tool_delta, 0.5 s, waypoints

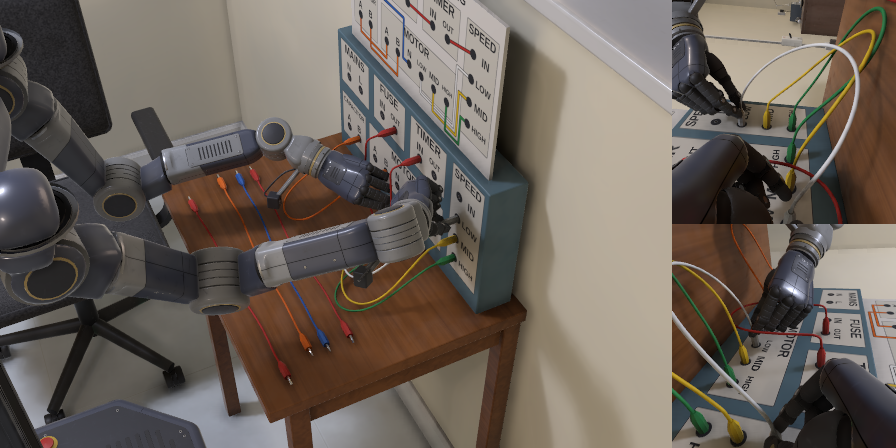R 136 955 1012, 68 65 35, -43 -4 90, 0, tips 17 36 124, 16 55 125, 6 44 64, -10 42 57, -21 41 52. L 58 1048 1157, 79 60 12, -39 35 85, 9, tips 15 -29 124, 15 -64 125, 6 -43 74, -10 -40 66, -22 -39 59. Base. Camera 1120, -2 69 73, 100 3 0

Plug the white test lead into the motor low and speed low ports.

R500499500501499500501t500499500i500499500m500500499r500500500l500500500 L498501504500500500501t500501500i500500500m500500500r500500500l500500500 B500500500
